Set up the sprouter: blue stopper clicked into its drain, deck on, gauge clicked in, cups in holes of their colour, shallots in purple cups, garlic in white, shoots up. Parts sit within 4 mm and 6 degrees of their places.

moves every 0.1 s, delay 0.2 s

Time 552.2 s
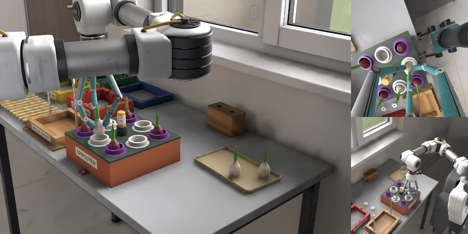C522 R450617530500600500402500521022t500483699i514508700m484509699e503550459

R498510501
R498515501
R499516500
R499515500
R499512500t500504499i493497498m507497498
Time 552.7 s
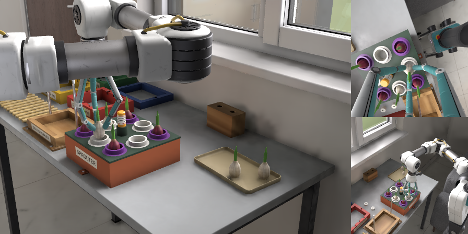C522 R450619530500600500402500521022t500483699i514508700m484509699e503551460

R498508500t500501499i497499499m503499499
R498504500t500499500i501500500m499500500
Rt500499500i501501500m499501500
Rt500498500i501501500m498501500
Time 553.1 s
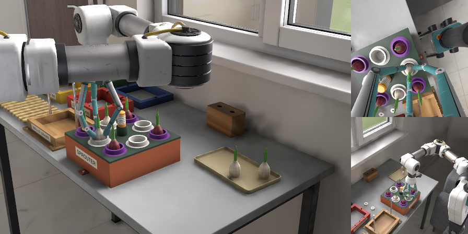C522 R450624530500600500402500521022t500482699i515508700m484509699e503554460

Rt500497500i502501500m498501500
Rt500494500i506503500m495503500
Ri506504500
hold
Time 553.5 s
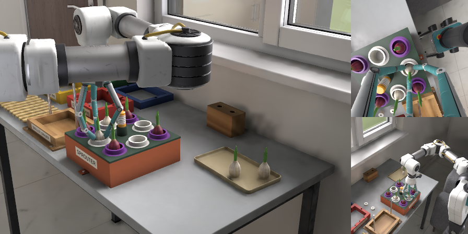C522 R450625530500600500402500521027t500480699i516509700m482510699e503554460

R499496500t500499501
R499485500t500499501
R499471500
R499458500
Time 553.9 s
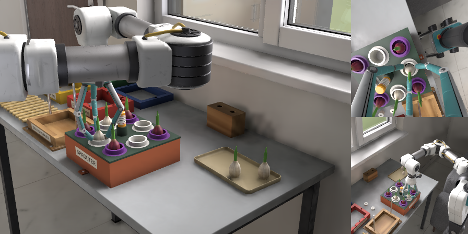C522 R450624530500600500402500521038t500475699i522513700m478513699e503554460

R503453500
R515456498500501500500
R530463495500503500500
R547473492500504500500
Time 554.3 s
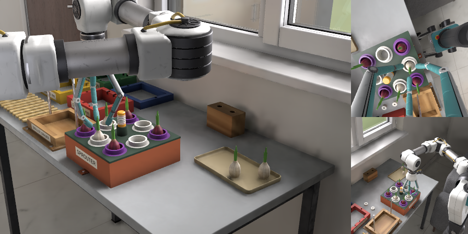C522 R450615530500600500402500521039t500474700i522513700m478513699e503548460

R559483489500505499500e506493458
R567491489500505499500
R569496488500506499500
R569502488500506500500
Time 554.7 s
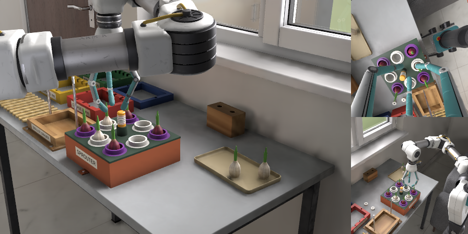C522 R464604528500600500403500525039t500474700i522513700m478513699e505544450

R569506488500507500500
R569508488500507499500
R569510489500507499500
R568513489500506499500
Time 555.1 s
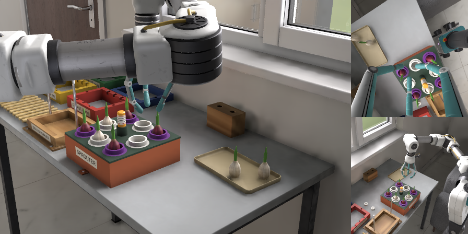C522 R487604524499600500405499531039t500474700i522513700m478513699e506545438

R567516489500506499500
R566519489500506499500
R565521489500506499500
R561524490500505499500
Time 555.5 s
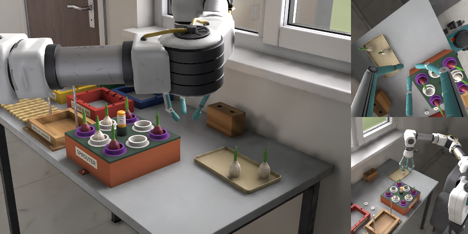C522 R510608520499600500408499538039t500474700i522513700m478513699e506548432

R556526490500504499500
R544524492500503499500
R532520494
R518513497500502499500
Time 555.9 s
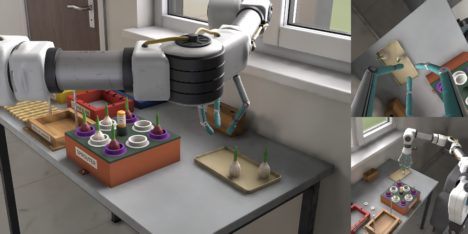C522 R531616516499600500410499544039t500474700i522513700m478513699e506551431

hold
hold
R499499500500500499500
hold
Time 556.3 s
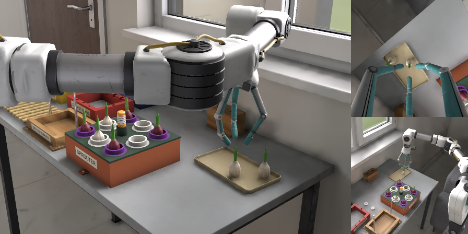C522 R539621514499600500411499546039t500474700i522513700m478513699e506553432

hold
R498503500
R498511500
R497521500e500507500
R498529500
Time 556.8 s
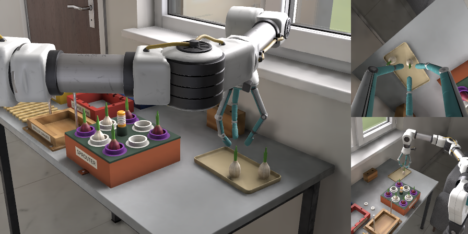C522 R540622515500600500411500546039t500474700i522513700m478513699e506553432

R498531501
R498530500
R498525500
R499520500t500501500i499499500
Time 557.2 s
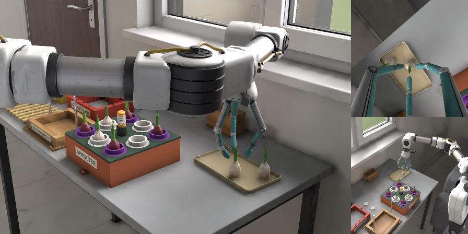C522 R539630515500600500411500546039t500474700i522513700m478513699e506556432

R499513500t500506500i495497500m504498500
R499509500
Rt500506500i495497500m504498500
Rt500506500i495497500m504498500
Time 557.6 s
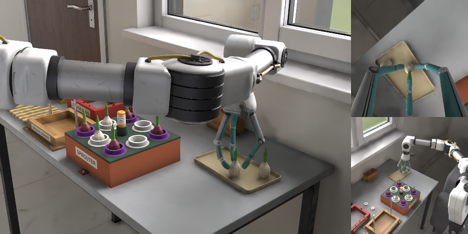C522 R539639514500600500411500546033t500478700i520512700m479512699e506559432

Rt500506500i495497500m504498500
Rt500501499i499499499m504498500
Rt500503499i496497498m503498499
Rt500508497i490494496m508495497
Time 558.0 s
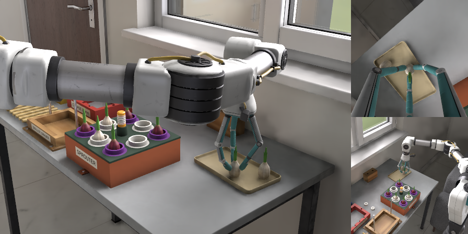C522 R540640514500600500411500546024t500483700i516510700m483510700e506560432

R498496501t500507499i492495498m506497498
R497485501t500506498
R493472501500501500500
R482460503500503499500
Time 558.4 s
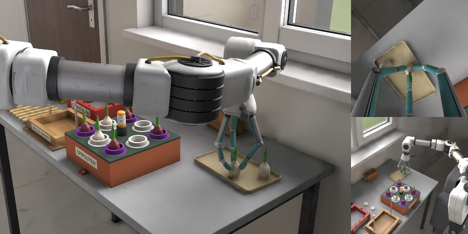C522 R539639514500600500411500546022t500484700i515509700m484509699e506560432

R469455506500504500500m506496498
R455457509500505500500
R446462510500507500500
R439469511500508500500
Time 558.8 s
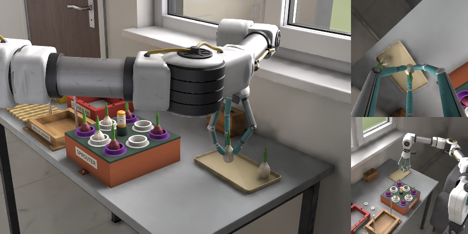C522 R533627516500600500413500549022t500484699i515509700m484510700e506556431

R435474512500508500500
R433479513499508501500e500491510
R432483514499508501500
R432488513499508501500
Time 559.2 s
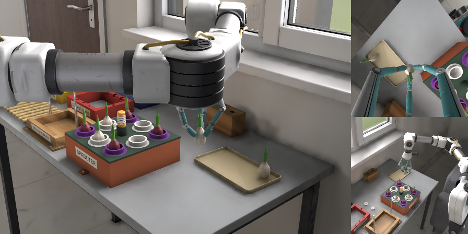C522 R514617520501600500417501556022t500484699i515509700m484509700e506552431

R432493513500508501500
R435498513500507501500
R440502512500506501500
R450506509
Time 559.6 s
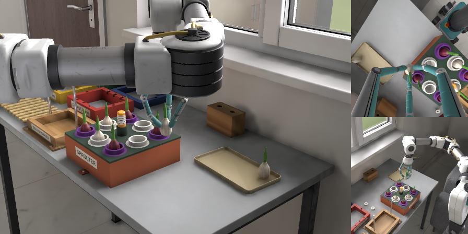C522 R492614524501600500423501563022t500484699i515509700m484509700e506549437

R463507507500503500500
R478506503
hold
R496501500500500501500
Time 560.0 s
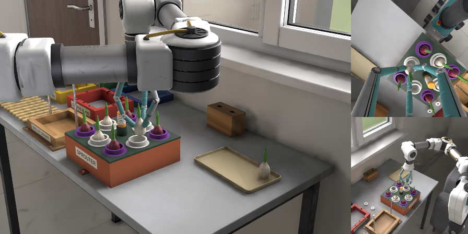C522 R477616528501600500426501567022t500484699i515509700m484509700e506550444

hold
hold
hold
R499504500
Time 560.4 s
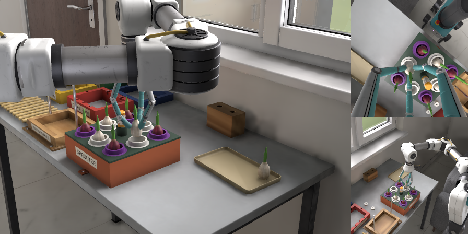C522 R475617528500600500426500567022t500484699i515509700m484509700e506551445

R499510500
R499515499
R499516500t500504499i492495497
R499514500
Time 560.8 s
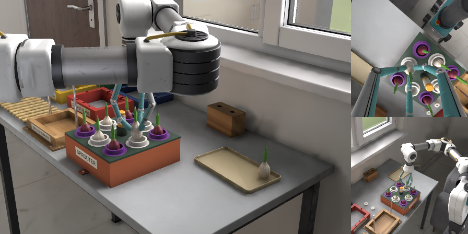C522 R475619528500600500426500567022t500484699i515509700m484509700e506552445

R499511500t500503499i494496498m505497498
R499508500t500501500i498499500m502499500
Rt500500499i501500500m500501500
Rt500499500i501501500m499501500
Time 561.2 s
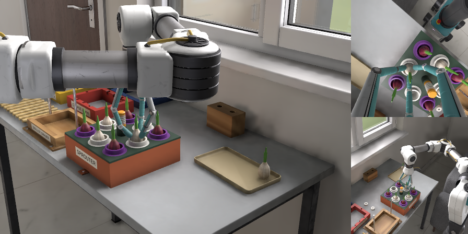C522 R476624528500600500426500567023t500483699i515509700m484509699e506554445

Rt500498500i502501500m498501500
Rt500498500i502501500m498501500
Rt500494500i505503500m495503500
Rt500493500i505503500
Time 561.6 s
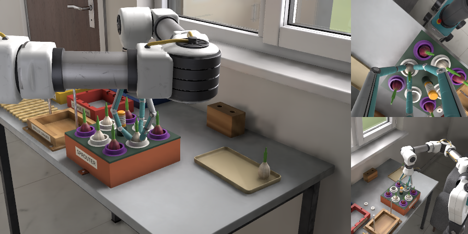C522 R476624528500600500426500567026t500482699i517510700m482510700e506555444

Ri504502499
hold
R499497500
R499487500
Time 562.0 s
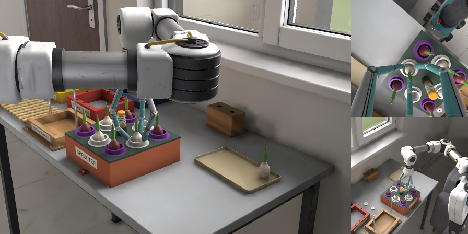C522 R476624528500600500426500567039t500474699i522513700m478513700e506555444

R499474500e501486499
R499458500
R502449500500500499500
R511447498
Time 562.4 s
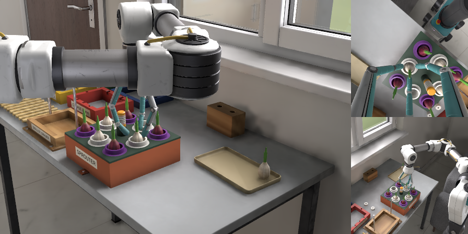C522 R476620528500600500426500567039t500474699i523513699m477513700e506553444

R523453495
R539465492
R553478490
R561489489
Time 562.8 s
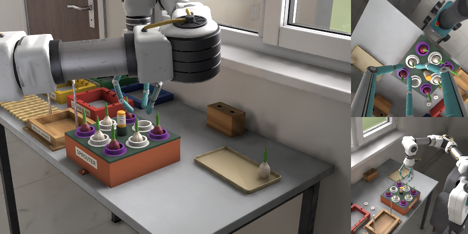C522 R480604527500600500426500567039t500474699i523513699m477513700e506545444

R565498488
R565505488
R565510488
R564514488
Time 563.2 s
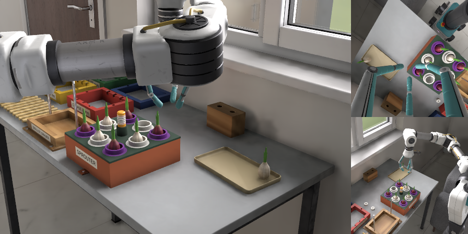C522 R500600523500600500426500567039t500474699i523513699m477513700e506544437

R564516489
R563518488
R563520489e500505500
R562523489
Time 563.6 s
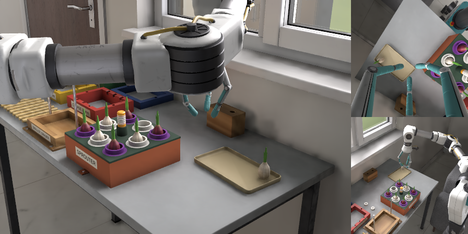C522 R522605519499600500426500567039t500474699i523513699m477513700e506546433

R560524489
R556525490
R552525490
R541522492
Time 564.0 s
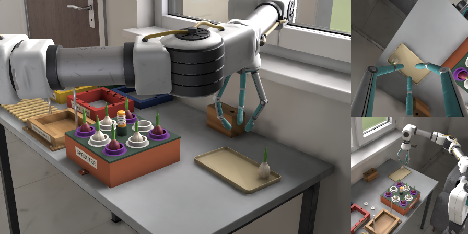C522 R543613515499600500426500567039t500474699i523513699m477513700e506548434

R530518494
R517511497
hold
R501501500500501499500
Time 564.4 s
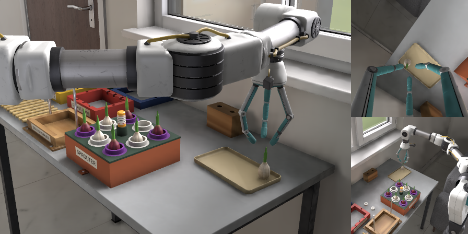C522 R557621512500600500426500567039t500474699i523513699m477513700e506551438

hold
hold
hold
R499510500
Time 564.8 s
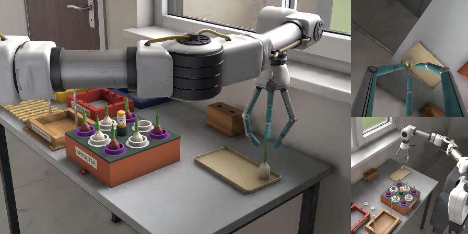C522 R558622512500600500426500567039t500474699i523513699m477513700e506552439

R499522500
R499535500
R498539501
R498536501
R498528500t500503500i498499500m503498500
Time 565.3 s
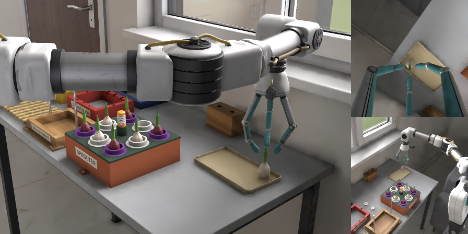C522 R558628512500600500426500568039t500474699i523513699m477513700e506555439

R498517500t500505500i496498500m505497500
R498509500
Rt500505500i496498500m505497500
Rt500505500i496497500m505497500
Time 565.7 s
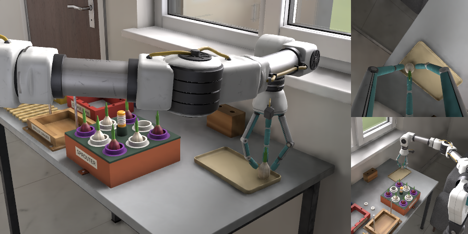C522 R558638513500600500426500568036t500476699i522513699m479512700e506559440

R499499500t500505500m505497500
Rt500499500i496498500m501499499
Rt500502499i498499499m504498498
Rt500507498i493496498m509495497
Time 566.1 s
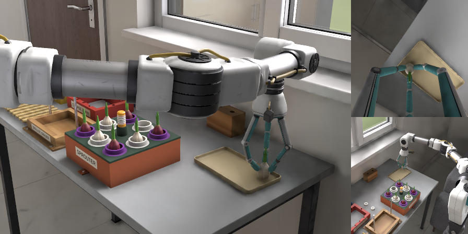C522 R558640513500600500426500568024t500482700i517510700m485509700e506560440

R498492500t500506498i495497498m507496498
R496480501
R490467504i494497498
R479457509t500504499
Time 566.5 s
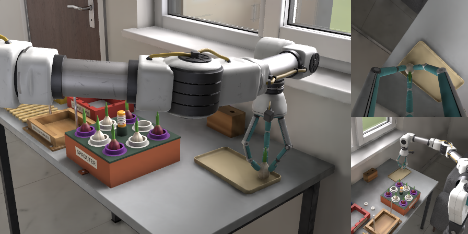C522 R558639513500600500426500568022t500483699i516509699m486509699e506560440

R466453515500499501500
R456453521
R449456524
R445460526
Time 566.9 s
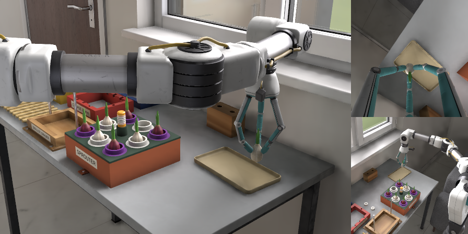C522 R551626516500600500426500567022t500483699i516509699m485509699e506555438

R443464527
R442467527
R441469528e498487514
R440472528e498487519
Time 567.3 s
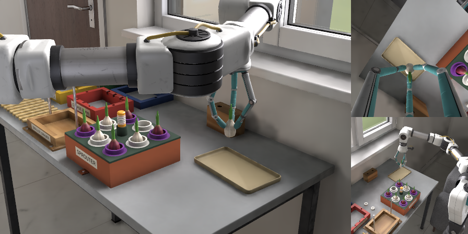C522 R534613525500600500426500567022t500483699i516509699m485509699e506550440

R439475529
R438479530
R437483530
R436486530
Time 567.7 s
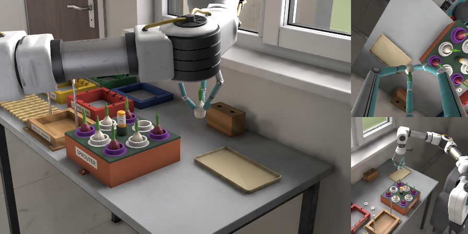C522 R515605534500600500426500567022t500483699i516509699m485509699e505545446

R436494530
R436503530
R442515528
R450528523
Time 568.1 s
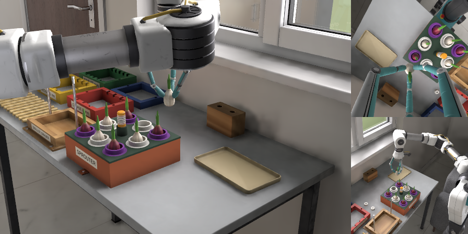C522 R494601544500600500426500567022t500483699i516509699m485509699e504543456

R464535517
R478536510
R489528505501500501500
R495516501
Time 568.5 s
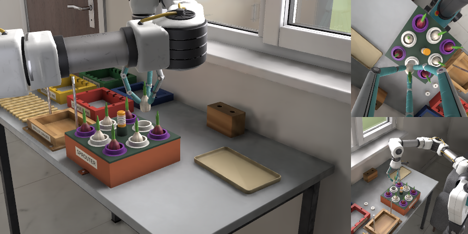C522 R479610552500600500426500567022t500483699i516509699m485509699e501547466

hold
hold
hold
R499505501
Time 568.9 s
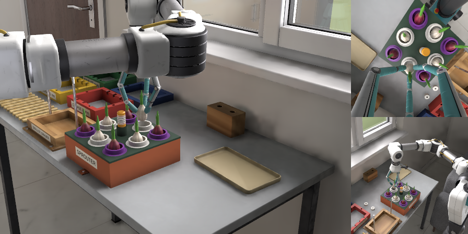C522 R477616553499600500426499567022t500483699i516509699m485509699e501551467

R499512502
R499517502
R499518502
R499516501
R499513500t500503500i496497499m504496499
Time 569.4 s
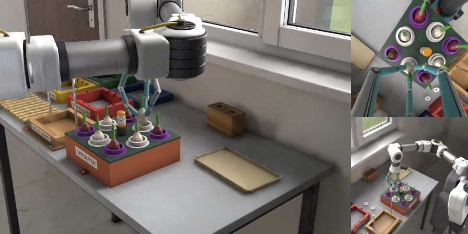C522 R478618553499600500426499567022t500483699i516509699m485509699e501552467

R499509500t500501500i499499500m501499500
Rt500499500i501500500m500501500
Ri501501500m499501500
R498500500t500498500i502501500m498501500
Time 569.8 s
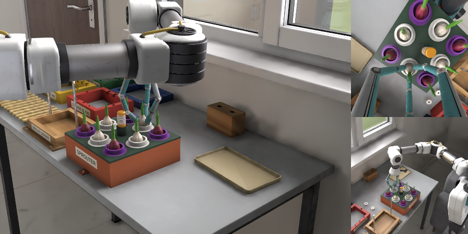C522 R478624553499600500426499567023t500482699i516509699m485508700e501555467

Rt500498500i502502500m498501500
Rt500494500i505503500m494503500
R499499500
Rt500496500
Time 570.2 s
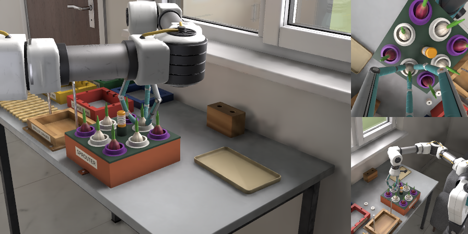C522 R478625553499600500426499567028t500480699i518511700m483510700e501555467

R499496500
R499486500
R499473500
R498457500
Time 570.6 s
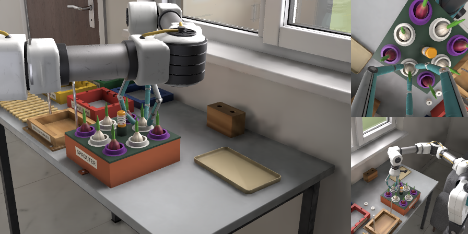C522 R478625553499600500426499567038t500475699i522513700m478513700e501555467

R497446498t500497500i503501500m497502499e499472501
R494441493t500491500i507504500m492504499
R490442486t500486500i512507500m488507500
R485449477t500488500i511506500m489506500
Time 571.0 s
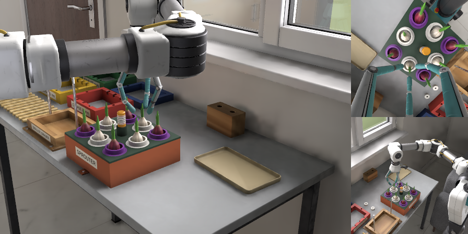C522 R478613553499600501426499567040t500474699i523513700m477513700e501549467

R482457472
R484466475e502477482
R488473482e500475486
R493483491e499480491
